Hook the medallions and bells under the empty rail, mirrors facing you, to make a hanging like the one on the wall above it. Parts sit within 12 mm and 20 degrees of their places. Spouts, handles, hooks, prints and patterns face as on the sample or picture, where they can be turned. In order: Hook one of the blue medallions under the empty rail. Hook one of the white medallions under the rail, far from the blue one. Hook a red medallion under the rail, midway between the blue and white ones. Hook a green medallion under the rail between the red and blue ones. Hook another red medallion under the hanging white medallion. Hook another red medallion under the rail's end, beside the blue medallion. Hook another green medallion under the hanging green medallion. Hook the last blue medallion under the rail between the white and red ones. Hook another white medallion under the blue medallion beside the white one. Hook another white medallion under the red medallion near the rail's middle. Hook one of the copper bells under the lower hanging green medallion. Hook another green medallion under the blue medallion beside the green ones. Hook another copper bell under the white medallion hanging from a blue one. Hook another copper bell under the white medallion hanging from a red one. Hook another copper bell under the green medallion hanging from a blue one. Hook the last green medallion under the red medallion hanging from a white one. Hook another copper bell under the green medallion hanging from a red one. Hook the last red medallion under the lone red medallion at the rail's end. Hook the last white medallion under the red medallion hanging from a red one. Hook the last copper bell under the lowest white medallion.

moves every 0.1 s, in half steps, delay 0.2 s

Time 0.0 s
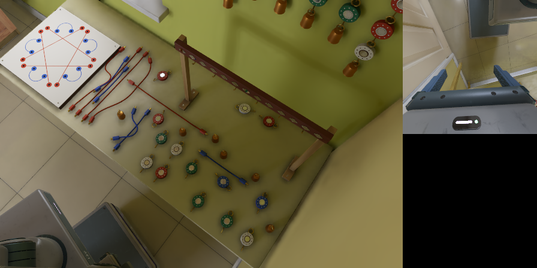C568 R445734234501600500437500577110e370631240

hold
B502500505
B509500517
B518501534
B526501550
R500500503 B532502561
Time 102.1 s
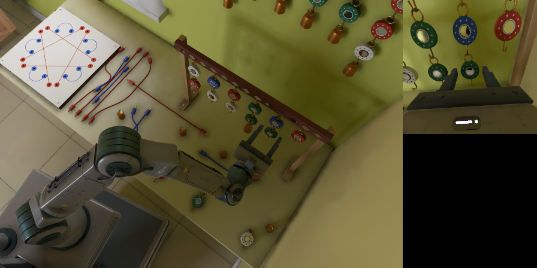C568 R552726338560504580580500440058e451667303

R479498472
R462502455500498500487
R448512449496498502500
R436528452489498507500
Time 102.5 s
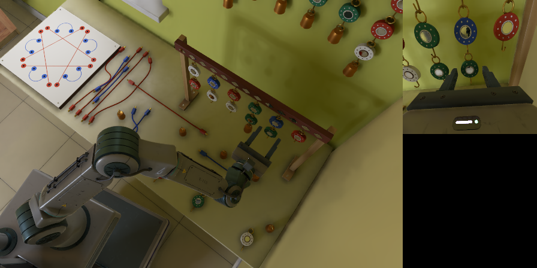C568 R549726334560504580580500440052e450665301

R422546456484496513500
R417560465480496515500
R418570476477494515500
R421580489476494516500
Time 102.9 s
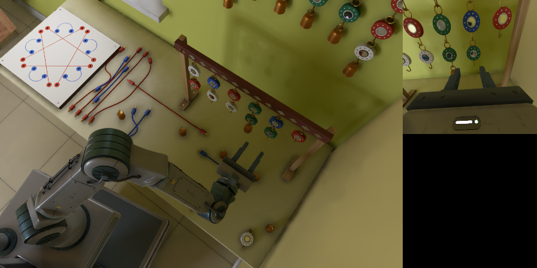C568 R535734323558514580581500441045e445659299

R424588497475494518500
R435592509475494518500
R449596520475494518500
R469588529479496516500
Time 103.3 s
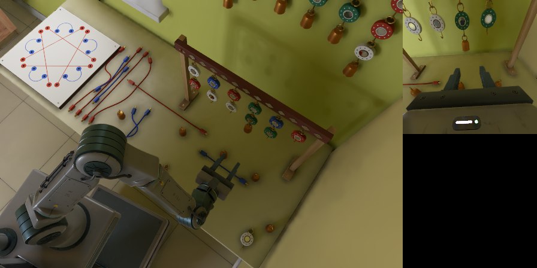C568 R518751321552535578583499444045e444659303

R490566531487498510500
R504540524493498505500
hold
hold
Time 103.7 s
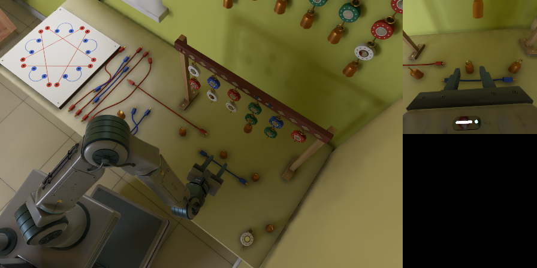C568 R513767327546549574585500447045e446665309

hold
R500500500
R502504504
R513520521500494500500
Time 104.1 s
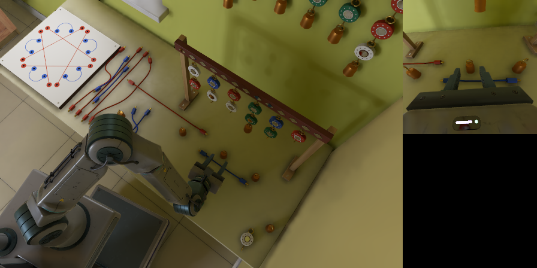C568 R513768328546550574585500447045e446665310

R525536539500488500500
R526540540
R519532531
R511520522
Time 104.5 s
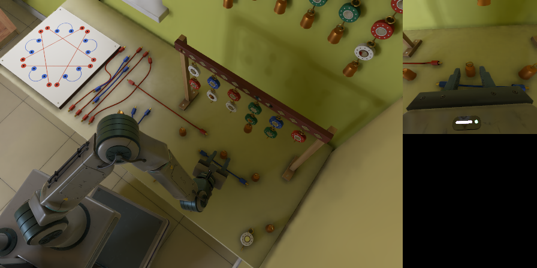C568 R517774333542550576587500451045e449670311

R507512511500500500478
R503504505
R502500501
hold
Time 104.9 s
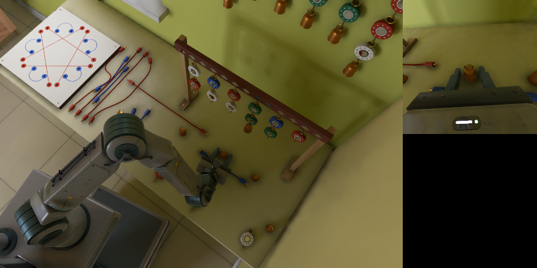C568 R519778337542550576588500452026e451675314

R500498500
R500486500500500500496
R497468500
R489442504496496505500
R478422511493492512500
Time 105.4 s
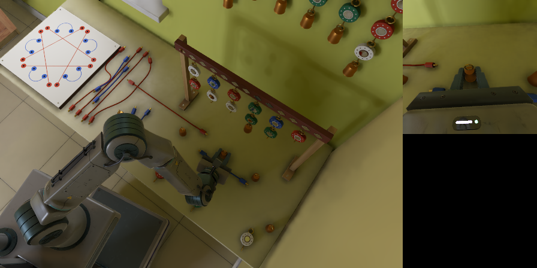C568 R519777338542550576587500452026e451674314

R462408523489488519500
R446406533485486524500
R438412547484494523500
R438422555484506516500
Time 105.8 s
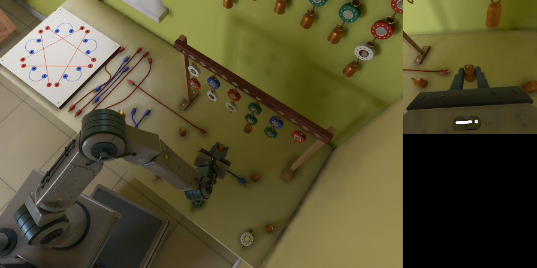C568 R513759341532558575590507457026e436657310

R448436572482520503500
R463450579481528492500
R487472572486524489500
R509494555492516491500
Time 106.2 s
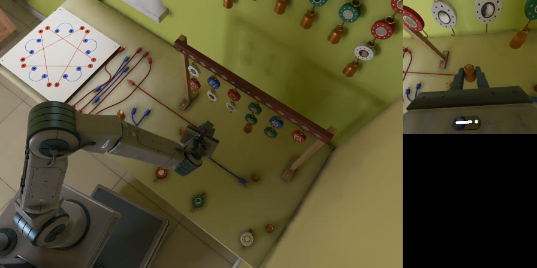C568 R501743354532569564586507449026e414644309

R516504531498508496500
R505500512
hold
hold
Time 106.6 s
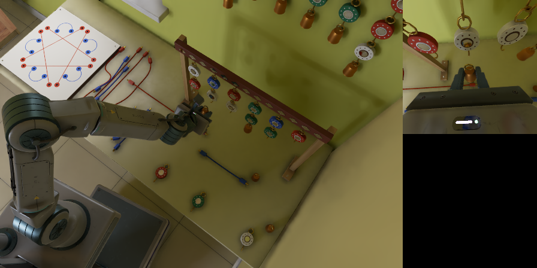C568 R502741364542570557580500440026e411645312

R498500493
R496500489
R504498501497498500500
R516496518496498502500
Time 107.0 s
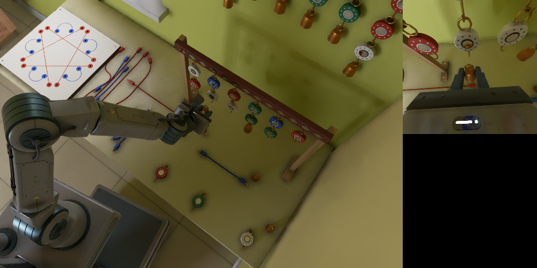C568 R501741363542570557580500440026e411644311

R519498524
R518502522
R515504520507500495500
R512508517513500490500
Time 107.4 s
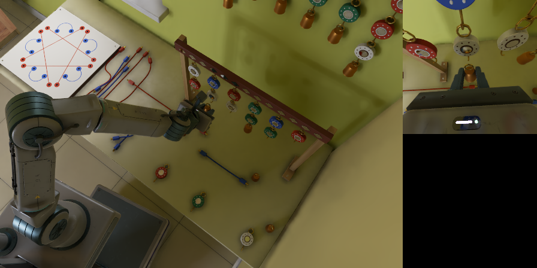C568 R504741366541572556581500441026e413646314

R510510513519500487500
R508512509519500487500
R506512508517500486500
R505508504517502486517
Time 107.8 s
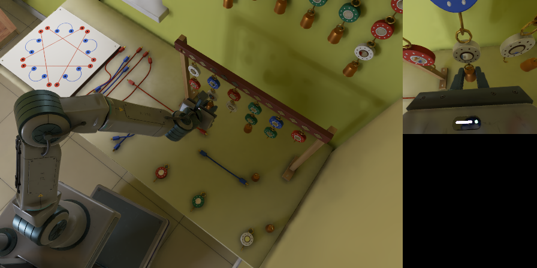C568 R506742370545564562581500441026e415648316

R503502503512502492500
R502500501505500497500
hold
R497500495
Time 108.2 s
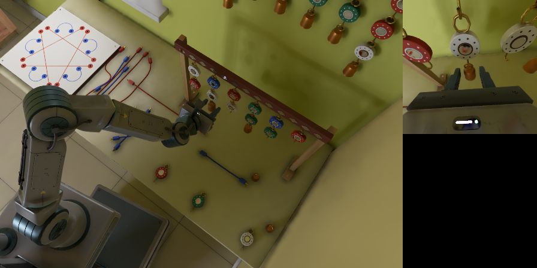C568 R507744371550552569580500441043e417651320

R480494473
R461488452499500502500
R446490443495504503500
R435500446489510507500
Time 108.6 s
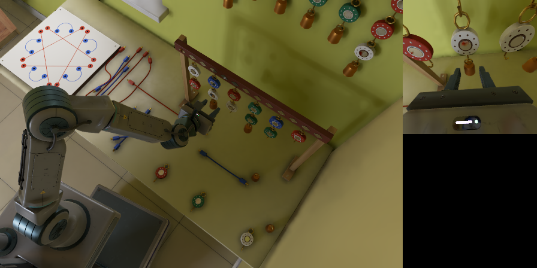C568 R505743367550552569581500441043e414648316

R423514455484520513500
R413526464480530517500
R412536474483536514500
R418544484490538510500
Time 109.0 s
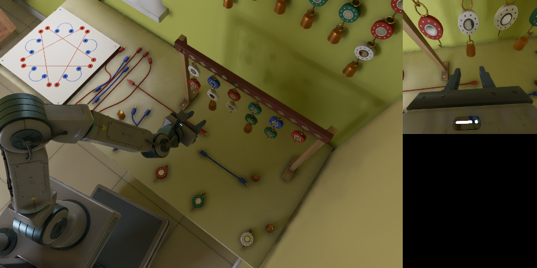C568 R490744356553561558574500432043e402640308

R428550492497538503500
R439554499504538493500
R456558505509536479500
R473560511513532472500
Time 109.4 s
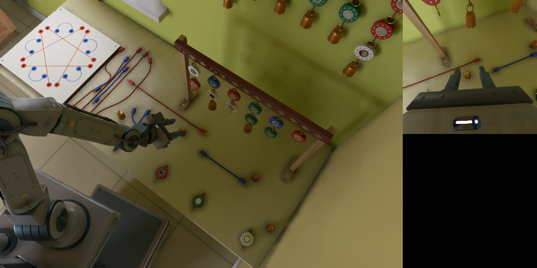C568 R475753353561568541555500417043e389642315

R498552512512524476500
R515542510508514484500
R516526506
R505510504500500497500
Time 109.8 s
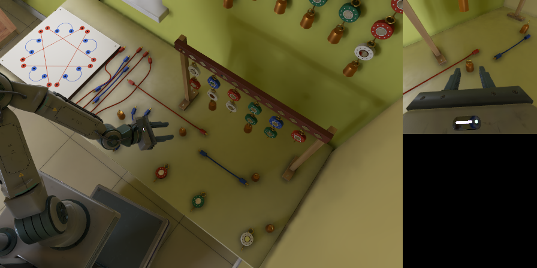C568 R469766355580552529534500406043e367669346

R500500500
hold
R504502501
R519518508500496500500
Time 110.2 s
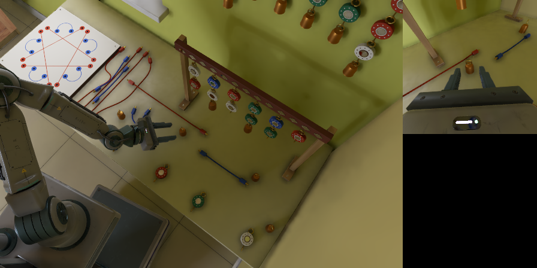C568 R471768356582550529533500406043e367671348

R537536515500492500500
R544540516
R535534514
R522522511
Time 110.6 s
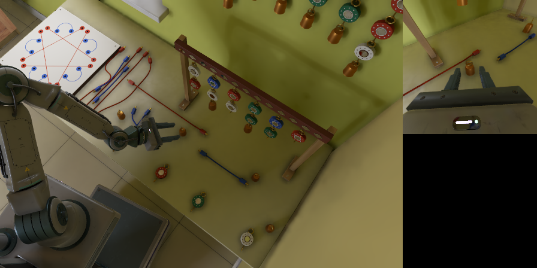C568 R476773358581550531536500407043e375677353

R513512506500498500480
R507504501
hold
hold
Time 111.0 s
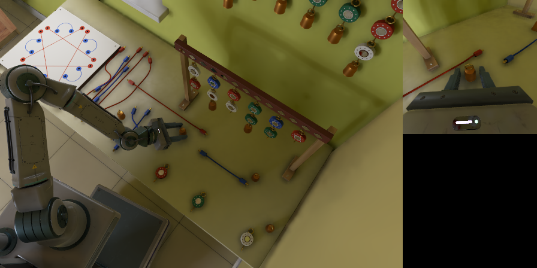C568 R480777360580550532537500407026e379681355

hold
R500488500500500500495
R500472500
R507446495503494500500
R517426488506486499500
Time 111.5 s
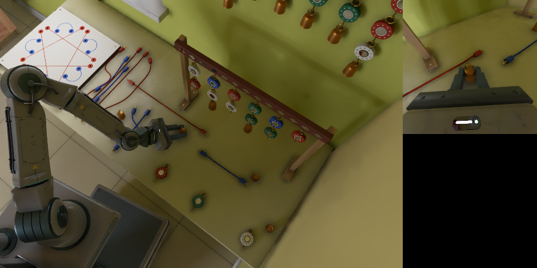C568 R481776360580550532537500407026e378678354

R535416477507474498500
R548414470505464497500
R561420465504460498500
R568426462500460503500
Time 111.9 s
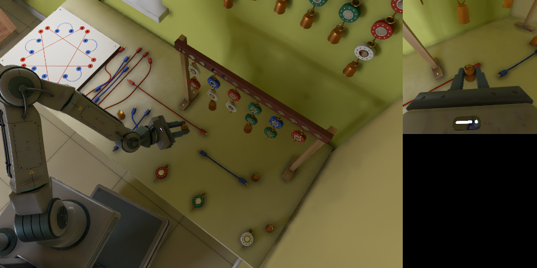C568 R486760357576548545550502413026e391661341

R571438468492464509500
R571448473483470514500
R571462486475476518500
R569474498472480518500
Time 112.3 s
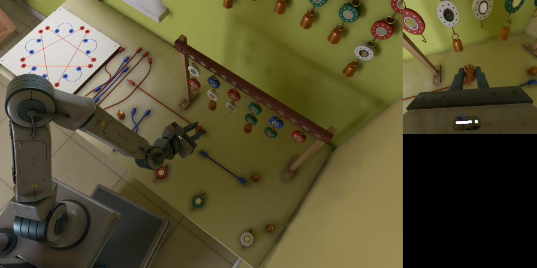C568 R501745349559552562571503430026e408649322

R559490513477486515500
R545502524484492510500
R525504520492496506500
hold
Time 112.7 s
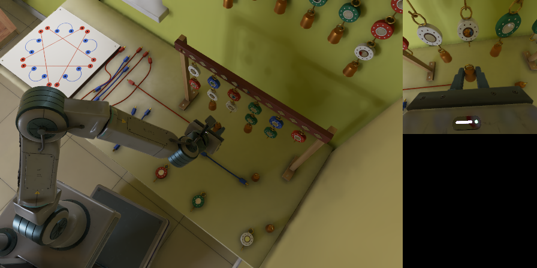C568 R514741350544568558579500439026e416652320

hold
hold
hold
hold
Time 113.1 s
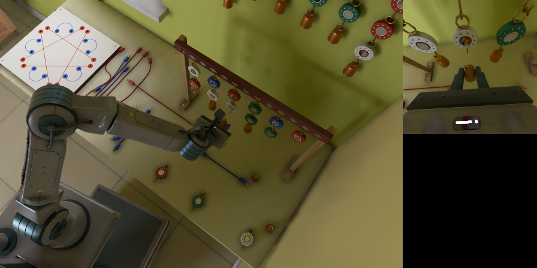C568 R516741352542570557580500440026e417652321

R510500516499492502500
R520500529499486504500
R523502529
R516502521
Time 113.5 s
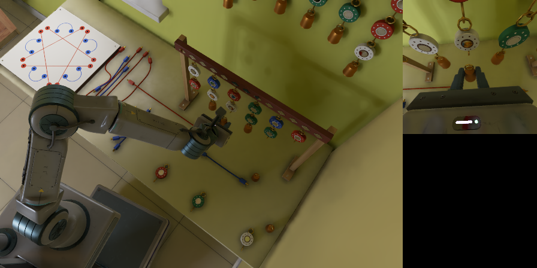C568 R518741354540571558582501443026e418653322

R513502519507500495500
R513506516513500490500
R510510513516500487500
R507512511519500487500
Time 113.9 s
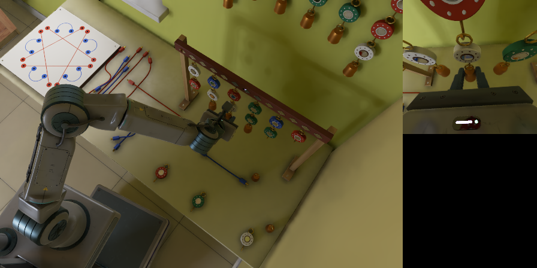C568 R522742360539568562584501445026e423657324

R506512508519500487500
R505510504516500487517
R502504501509500492500
hold
